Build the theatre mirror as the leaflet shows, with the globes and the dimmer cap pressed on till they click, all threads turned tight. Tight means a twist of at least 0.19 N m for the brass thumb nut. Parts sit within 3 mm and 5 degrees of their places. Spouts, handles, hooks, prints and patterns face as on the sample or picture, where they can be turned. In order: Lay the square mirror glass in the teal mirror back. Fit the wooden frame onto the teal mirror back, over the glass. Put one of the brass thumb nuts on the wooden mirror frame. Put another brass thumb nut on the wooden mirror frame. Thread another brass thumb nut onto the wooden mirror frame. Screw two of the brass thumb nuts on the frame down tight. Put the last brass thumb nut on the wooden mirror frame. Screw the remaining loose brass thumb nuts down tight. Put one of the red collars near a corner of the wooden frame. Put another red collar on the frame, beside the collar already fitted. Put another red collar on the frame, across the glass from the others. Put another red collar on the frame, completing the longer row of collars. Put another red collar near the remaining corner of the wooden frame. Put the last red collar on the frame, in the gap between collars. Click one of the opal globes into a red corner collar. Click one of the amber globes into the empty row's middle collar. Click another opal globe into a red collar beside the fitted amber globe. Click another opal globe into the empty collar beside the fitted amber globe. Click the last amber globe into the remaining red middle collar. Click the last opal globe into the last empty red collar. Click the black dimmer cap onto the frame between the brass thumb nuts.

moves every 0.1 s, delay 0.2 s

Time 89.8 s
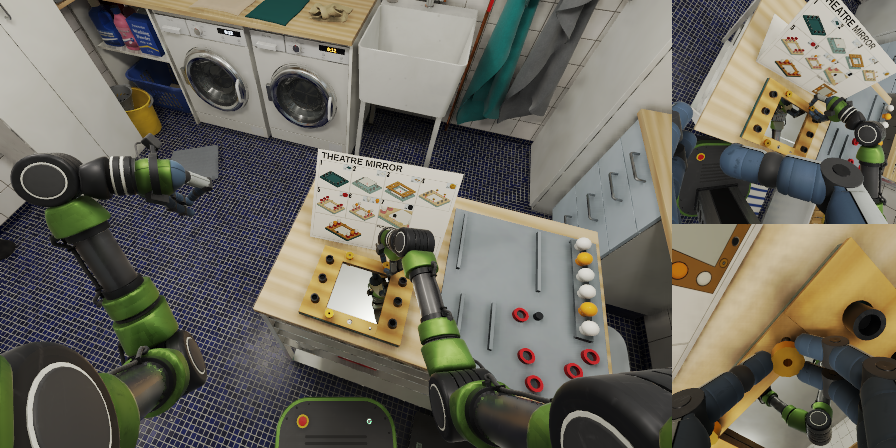C558 R535726359501600497546497411015t500484645i512516646m488516646e551654260 L437626348546581536586449505030t500473616i512426647m488427647e426650272 E500557

R502502499
R502503499
R501504499
R501504500
R500502499
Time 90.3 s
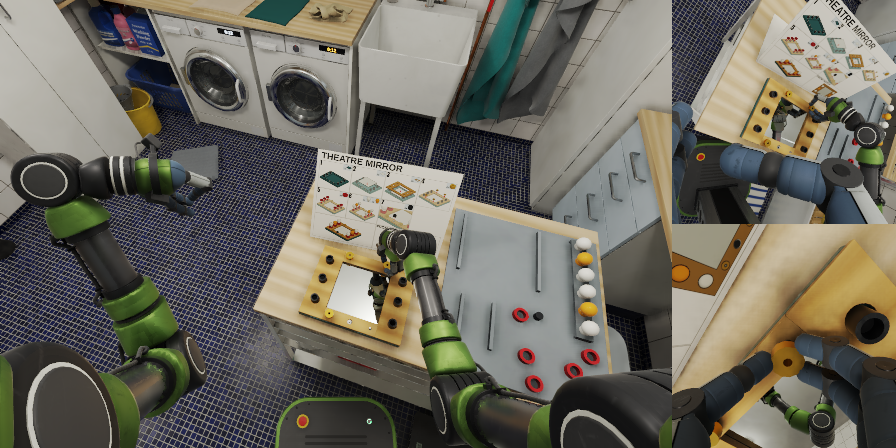C558 R536726359500600500546500411015t500484645i512516646m488516646e551654259 L437626348546581536586449505030t500473616i512426647m488427647e426650272 E500557

hold
R500500498
R501500498
hold
R502500499
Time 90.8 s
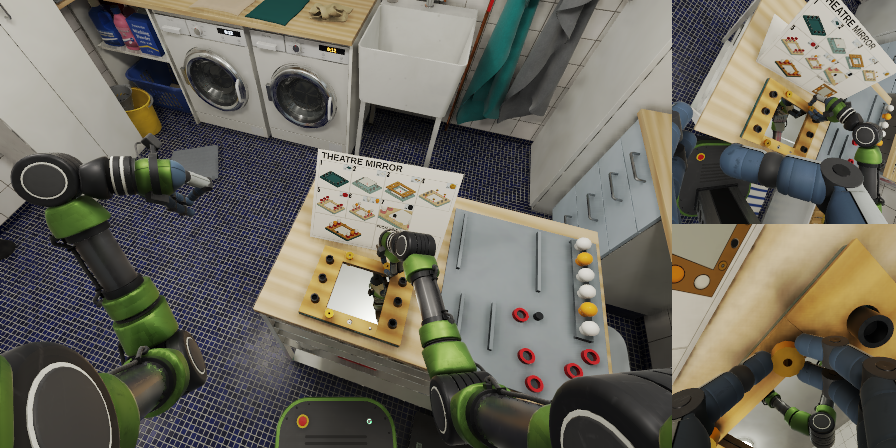C558 R536728359500600500546500411015t500484645i512516646m488516646e551654259 L437626348546581536586449505030t500473616i512426647m488427647e426650272 E500557

R501502500
R500504500
R500504499
hold
hold
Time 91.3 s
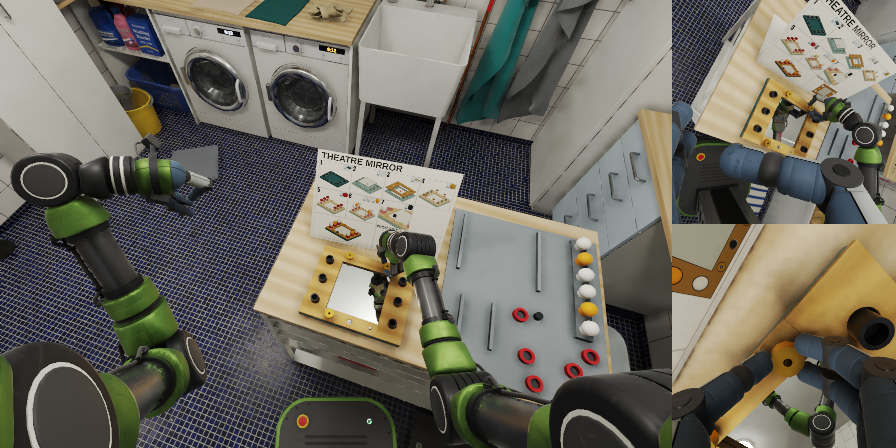C558 R536728359500600500546500411015t500484645i512516646m488516646e551654259 L437626348546581536586449505030t500473616i512426647m488427647e426650272 E500557

hold
L507508496499499501500t500533525i500508500m500508500
L513519493498499503500t500548530i500512500m500512500
L523533489496498506500t500544524i500511500m500511500
L530544486495497508500i500510499m500510499
L536553484494496509500i500511499m500511499
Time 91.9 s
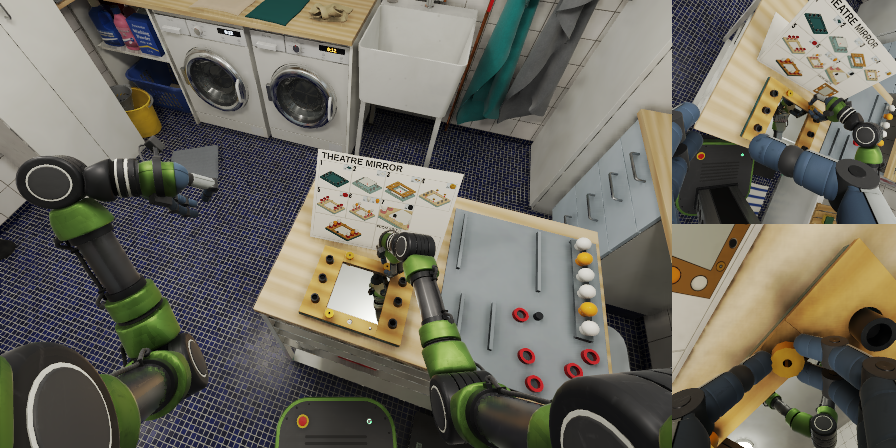C558 R536729360501600500546500411015t500484645i512516646m488516645e551654260 L439629347545582535586450507053t500506641i512436647m488436647e429651269 E500557

L539557482493495510500i500511500m500511500
L539559481493495510500i500512500m500512500
L539560481492495510500i500513500m500513500
L539561481492495509500i500512500m500512500
R500501499 L539561481492495509500i500512500m500512500
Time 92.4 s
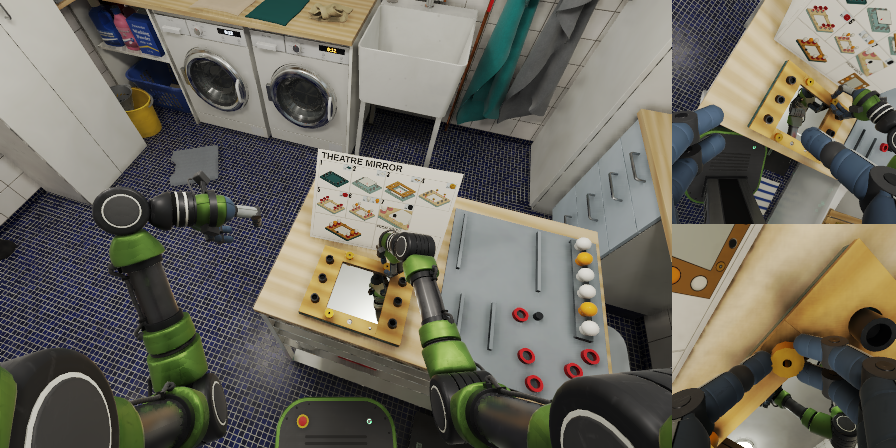C558 R536729360500600500546500411015t500484645i512516646m488516645e551654260 L453651341532590530591462516052t500522645i512452647m488452647e440655251 E500557

L539561481492494509500i500512500m500512500
L539560481491494509500i500512500m500512500
L540560482491494509500i500512500m500512500
L540560482491494508500i500512500m500511500
L539561482491494508500t500491497i500506498m500506498
